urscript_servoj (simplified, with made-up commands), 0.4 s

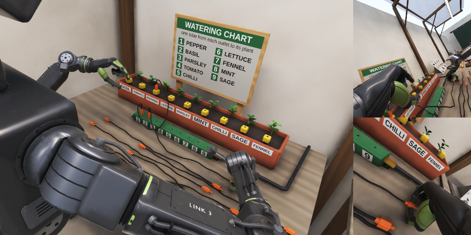R joints 48 61 -67 93 42 -49 49, 532 -353 -4, 0 0 -100, 100 -9 0, 4, tips 17 29 106, 21 51 108, 6 45 62, -10 42 56, -22 42 51. L joints 21 33 3 108 99 -64 -33, 482 164 253, 26 -72 -64, -45 50 -74, 22, tips 15 -21 125, 15 -72 126, 6 -43 74, -10 -40 66, -21 -39 60. Torso joints 415. Base. Camera -97 -470 664, 70 45 -56, 58 -81 8
right: servoj([0.8430, 1.0623, -1.1722, 1.6312, 0.7286, -0.8596, 0.8601])
right: rq_move(245)
right: set_thumb([0.017, 0.029, 0.106])
right: set_index([0.021, 0.051, 0.108])
right: set_middle([0.006, 0.045, 0.062])
right: set_ring([-0.010, 0.042, 0.056])
right: set_little([-0.022, 0.042, 0.051])
left: servoj([0.3747, 0.5716, 0.0465, 1.8814, 1.7356, -1.1086, -0.5754])
left: rq_move(197)
left: set_thumb([0.015, -0.021, 0.125])
left: set_index([0.015, -0.072, 0.126])
left: set_middle([0.006, -0.043, 0.074])
left: set_ring([-0.010, -0.040, 0.066])
left: set_little([-0.021, -0.039, 0.060])
set_torso([0.415])
set_base([0.000, 0.000, 0.0000])

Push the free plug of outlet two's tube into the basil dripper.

right: servoj([0.9132, 1.0920, -1.1429, 1.7117, 0.9025, -0.9208, 0.7444])
right: rq_move(255)
right: set_thumb([0.017, 0.031, 0.104])
right: set_index([0.021, 0.043, 0.102])
right: set_ring([-0.010, 0.043, 0.055])
left: servoj([0.3733, 0.5722, 0.0477, 1.8835, 1.7360, -1.1084, -0.5748])
left: rq_move(196)
left: set_thumb([0.015, -0.020, 0.125])
left: set_middle([0.006, -0.044, 0.074])
left: set_ring([-0.010, -0.040, 0.067])
left: set_little([-0.021, -0.039, 0.059])
set_base([0.000, 0.000, -0.0001])
